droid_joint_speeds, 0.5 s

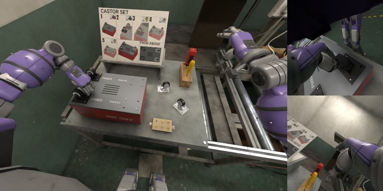R joints 27 43 -9 120 23 -43 26, 549 -239 373, 70 12 -71, 70 13 71, 96, tips 15 -12 123, 21 106 124, 4 106 125, -13 107 122. L joints 47 56 -35 73 98 -100 -104, 383 356 173, -1 0 -100, 36 93 0, 2, tips 15 -38 124, 21 -56 125, 4 -56 126, -12 -51 122. Torso joints 527. Base. Head 9 55. Camera 90 11 632, 57 9 -82, 15 -99 0

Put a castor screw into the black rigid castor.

[0.00, 0.00, 0.00, 0.00, 0.00, 0.00, 0.00, 0.00, 0.000, 0.000, 0.000, 0.000, 0.000, 0.000, 0.000, 0.000, 0.000, 0.000, 0.000, 0.000, -0.01, -0.01, 0.00, -0.01, -0.01, 0.01, -0.01, 1.00, 0.000, 0.000, 0.000, 0.000, 0.000, 0.000, 0.000, 0.000, 0.000, 0.000, 0.000, 0.000, 0.000, 0.000, 0.000, 0.000, 0.00, 0.00]
